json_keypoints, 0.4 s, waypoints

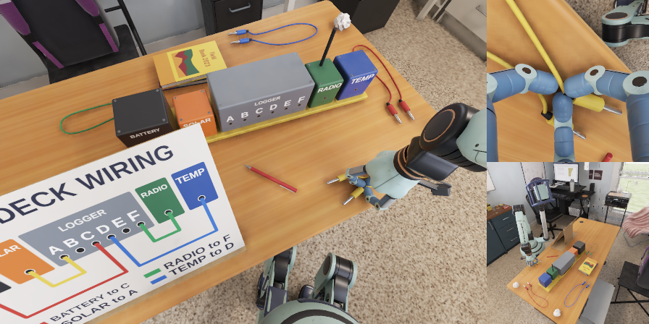R 316 9 1, 0 9 -100, -82 57 5, 7, tips 0 -18 133, 9 0 130, -9 0 129. Base. Head 17 66. Camera 79 227 524, 38 12 -92, 30 -96 0
{"arm": {"points": [315.9, -1.1, 121.0, 327.1, 1.5, 0.8, 304.6, 17.2, 2.2], "thumb": [0.0, -18.1, 132.5], "index": [8.5, 0.2, 130.5], "middle": [-8.5, -0.4, 129.3]}, "base": [0.0, 0.0, 0.000], "head": [0.300, 1.157]}

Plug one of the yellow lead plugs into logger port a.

{"arm": {"points": [315.2, 2.9, 182.3, 324.0, 7.2, 62.2, 308.1, 19.3, 63.2], "thumb": [0.0, -17.5, 132.6], "index": [-4.5, -0.8, 121.4], "middle": [1.8, -0.6, 124.0]}}
